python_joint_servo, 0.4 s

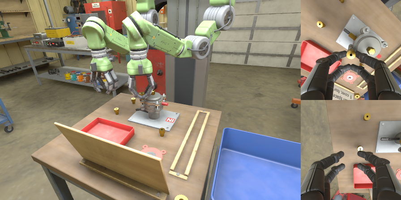R joints 3 -13 45 86 106 163 13, 452 -216 946, 0 0 -100, 0 100 0, 32, tips 18 -24 146, 18 24 147, -18 24 146, -18 -24 146. L joints -30 5 35 78 109 161 83, 461 -20 956, 0 0 -100, -57 82 0, 16, tips 18 16 147, 18 -16 146, -18 -6 143, -18 6 142. Torso joints 788. Base. Camera 975 296 1251, -78 -42 -47, -45 89 -5
right.servo_j([0.049, -0.219, 0.779, 1.500, 1.855, 2.851, 0.232])
right.gripper.move(0.032)
right.move_thumb(0.018, -0.024, 0.146)
right.move_index(0.018, 0.024, 0.147)
right.move_middle(-0.018, 0.024, 0.146)
right.move_ring(-0.018, -0.024, 0.146)
left.servo_j([-0.521, 0.085, 0.604, 1.359, 1.899, 2.804, 1.452])
left.gripper.move(0.016)
left.move_thumb(0.018, 0.016, 0.147)
left.move_index(0.018, -0.016, 0.146)
left.move_middle(-0.018, -0.006, 0.143)
left.move_ring(-0.018, 0.006, 0.142)
torso.move(0.788)
base.move(0.000, 0.000, 0.000)

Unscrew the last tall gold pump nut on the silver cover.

right.servo_j([0.049, -0.216, 0.777, 1.499, 1.856, 2.850, 0.232])
right.move_index(0.018, 0.025, 0.146)
left.servo_j([-0.517, 0.068, 0.578, 1.421, 1.826, 2.882, 1.995])
left.gripper.move(0.001)
left.move_thumb(0.019, 0.002, 0.140)
left.move_index(0.018, 0.002, 0.139)
left.move_middle(-0.018, 0.002, 0.139)
left.move_ring(-0.018, -0.002, 0.139)
